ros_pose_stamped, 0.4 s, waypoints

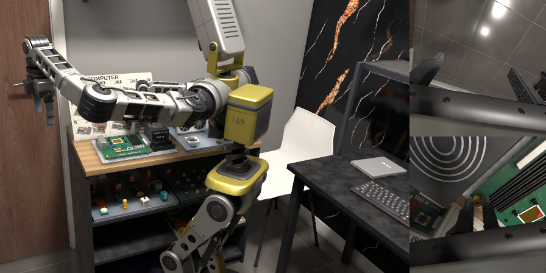R 538 -153 50, 10 5 -99, -43 90 0, 15. L 433 444 332, 0 0 -100, -92 39 0, 110. Base. Camera -513 1184 798, 42 -81 -41, -87 -49 7
right_pose: {position: {x: 0.5384, y: -0.1530, z: 0.0501}, orientation: {x: -0.221, y: 0.974, z: 0.012, w: 0.052}}
right_gripper: {position: 0.0151}
left_pose: {position: {x: 0.4329, y: 0.4435, z: 0.3322}, orientation: {x: 0.553, y: -0.833, z: 0.001, w: 0.000}}
left_gripper: {position: 0.1100}
base: {forward: 0.0000, left: 0.0000, turn_left: 0.000}

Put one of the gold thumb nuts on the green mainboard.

right_pose: {position: {x: 0.5376, y: -0.1535, z: 0.0464}, orientation: {x: -0.221, y: 0.974, z: 0.011, w: 0.052}}
right_gripper: {position: 0.0252}
left_pose: {position: {x: 0.4328, y: 0.4435, z: 0.3323}, orientation: {x: 0.553, y: -0.833, z: 0.001, w: 0.000}}
